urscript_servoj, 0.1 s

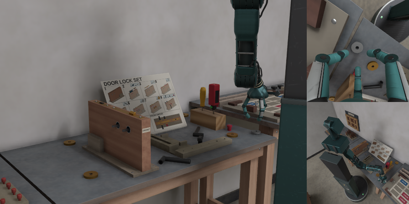R joints 83 20 74 -23 -64 -141, 100 -470 89, 1 3 -100, 46 89 3, 54, tips 0 -35 152, 30 18 152, -31 18 152. Torso joints 748. Base. Camera -189 1386 592, 40 -89 -23, -91 -41 0
servoj([1.4496, 0.3557, 1.2988, -0.4024, -1.1083, -2.4677])
rq_move(162)
set_thumb([0.000, -0.035, 0.152])
set_index([0.030, 0.018, 0.152])
set_middle([-0.031, 0.018, 0.152])
set_torso([0.748])
set_base([0.000, 0.000, 0.0000])

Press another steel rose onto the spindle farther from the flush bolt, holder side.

servoj([1.4472, 0.3601, 1.2590, -0.4326, -1.0668, -2.4299])
set_thumb([0.000, -0.034, 0.152])
set_index([0.031, 0.018, 0.153])
set_base([0.000, 0.000, 0.0004])
